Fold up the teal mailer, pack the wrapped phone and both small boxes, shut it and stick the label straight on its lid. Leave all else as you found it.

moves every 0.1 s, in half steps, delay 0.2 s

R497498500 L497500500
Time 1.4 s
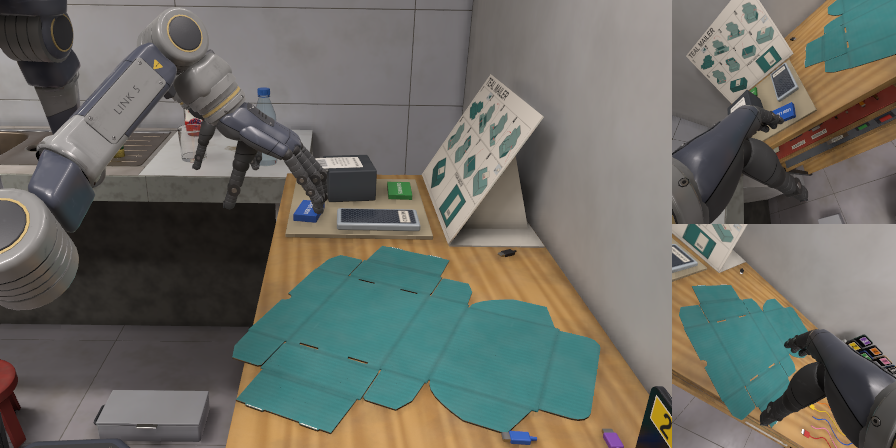C524 R479577446500600500600500508096t515488623i521606624m504606625r487607622l472604602e423566383 L445600551500600500400500492096t515512623i521394624m504394625r487393622l472396602e366603564

hold
Li501500500r500511501l500502501
Li502500500m501500500r500542494l502524507
Lm502500500r502564467l506554496
Li502500500r503552448l507562468
Lr502525456l504538454
Lr501504479l502512463
Lr500500495l500500484
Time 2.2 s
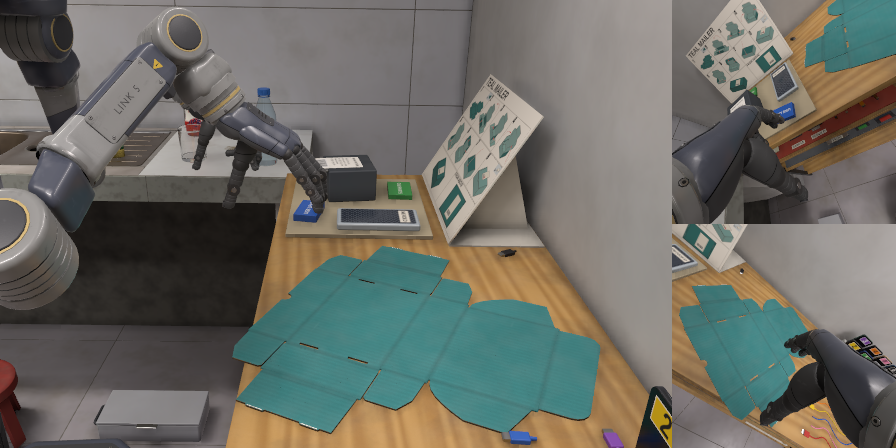C524 R479577446500600500600500508096t515488623i521606624m504606625r487607622l472604602e423566383 L444600551500600500400500492096t515512623i523394624m506394625r489457592l477449598e366603564

Lr500499495l501500494
hold
Ri501500500r500489501l500498501
Ri502500500m501500500r500458494l502476507
Rm502500500r502436467l506446496
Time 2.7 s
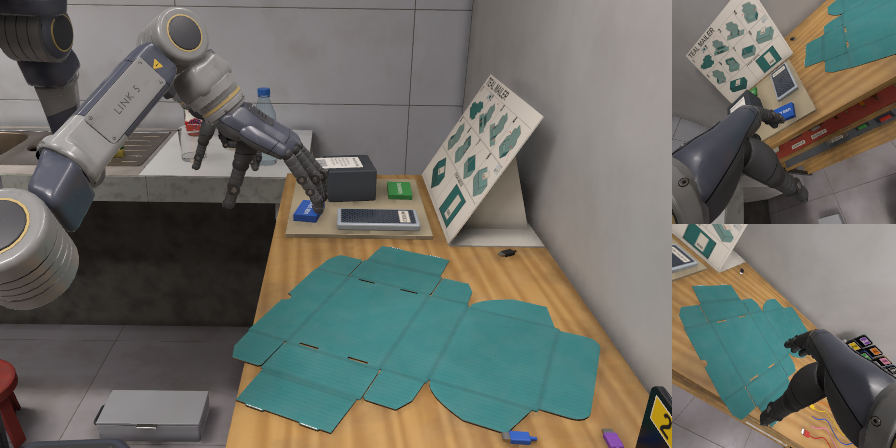C524 R479577446500600500600500508096t515488623i521606624m504606625r487607622l472604602e423566383 L444600551500600500400500492096t515512623i524395624m506394625r490460567l479461560e366603564

Rm502500500r503448447l507439468
Ri501500500r502476456l504462454
Rl502488463
Rl500500483
Rr500501495l501500494
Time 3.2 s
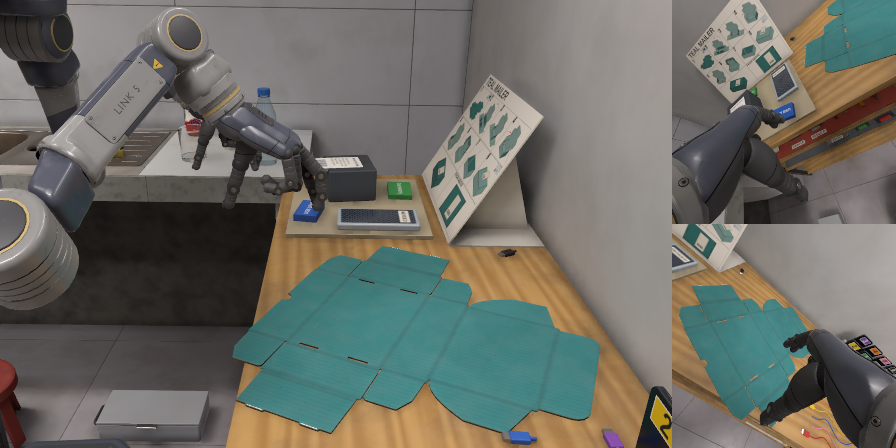C524 R479577446500600500600500508096t515488623i523606624m506606625r490539575l478539577e423566383 L444600551500600500400500492096t515512623i524395624m506394625r490460567l479461559e366603564

Rr500501496 L499498499
Re504502502 L499496499e510502516
Re510506502 Le518506527
Re514508503 L499498501e525510535
R500496500e517510503 Le530512538
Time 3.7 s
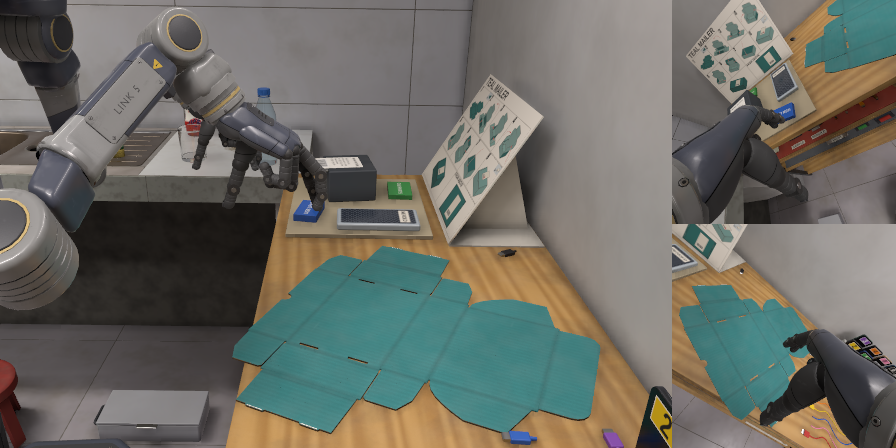C524 R479577446500600500600500508096t515488623i524605624m506606625r490540567l479539560e423566383 L445599551500600500400500492096t515512623i524395624m506394625r490460567l479461559e367604565

Re517512503 Le534512539
Re517512503 Le537512539
Re515512505 Le537510536
R497498500e514512503 Le535508531
Re513510505 L497500500e529508525
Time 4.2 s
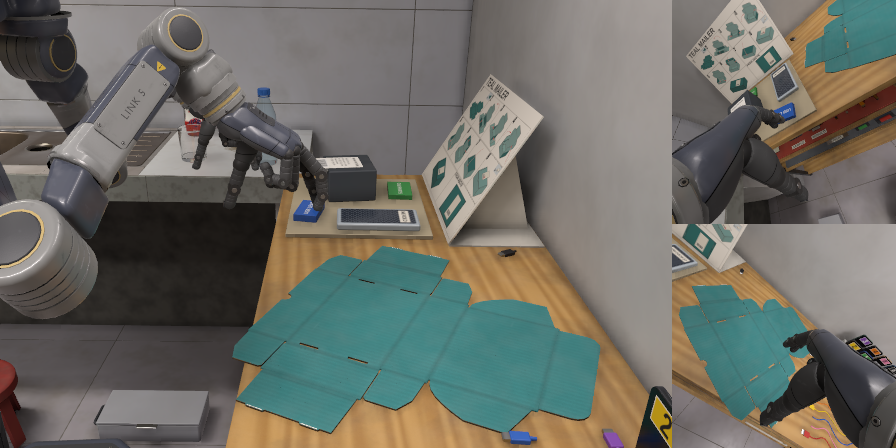C524 R479577446500600500600500508096t515488623i524605624m506606625r490540567l479539559e427569384 L445599551500600500400500492096t515512623i524395624m506394625r490460567l479461559e375607575

R497500500e508508503 Le524506519
Re506504500
hold
hold
hold
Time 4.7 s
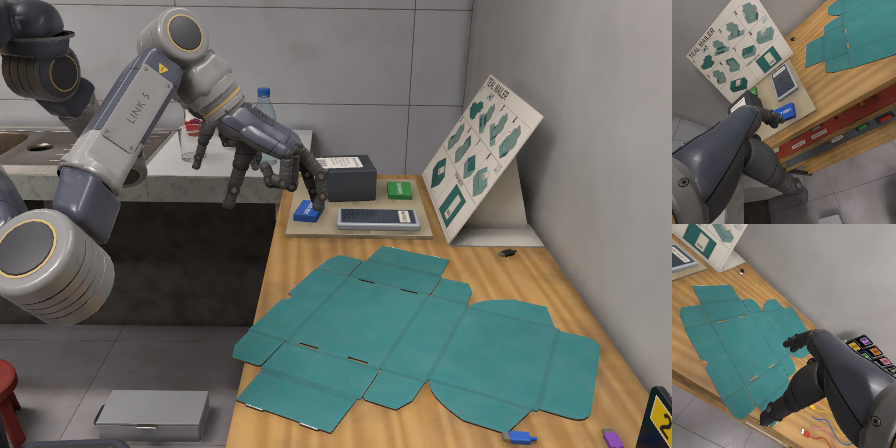C524 R479577446500600500600500508096t515488623i524605624m506606625r490540567l479539559e430571384 L445599551500600500400500492096t515512623i524395624m506394625r490460567l479461559e382609581

hold
B501499499
B505490495
B512476488
B518464481
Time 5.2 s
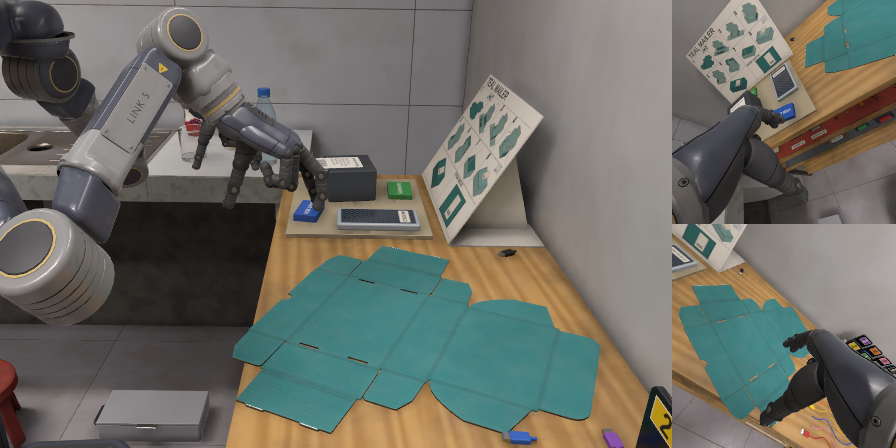C524 R479577446500600500600500507096t515488623i524605624m506606625r490540567l479539559e430571384 L445599551500600500400500493096t515512623i524395624m506394625r490460567l479461559e383609581

B521459478
B520461479
B515470485
B506486493
hold
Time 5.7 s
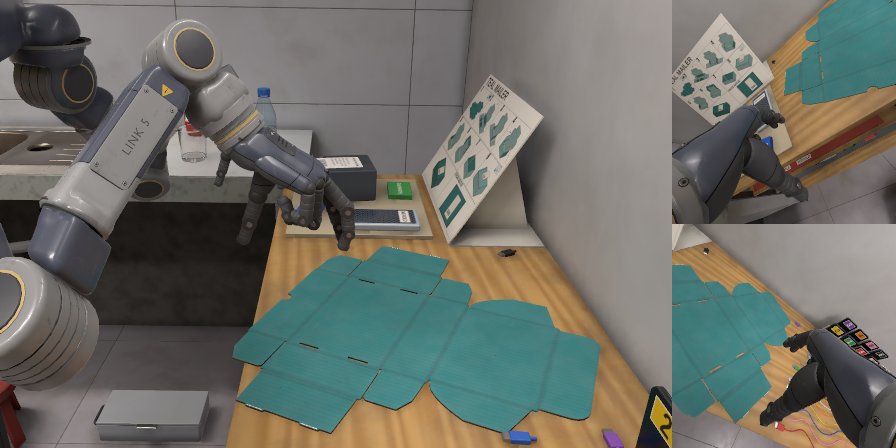C524 R488578416499600501600501500096t515488623i524605624m506606625r490540567l479539559e434571362 L461600524499600501400499500096t515512623i524395624m506394625r490460567l479461559e399609561

hold
hold
hold
hold
hold
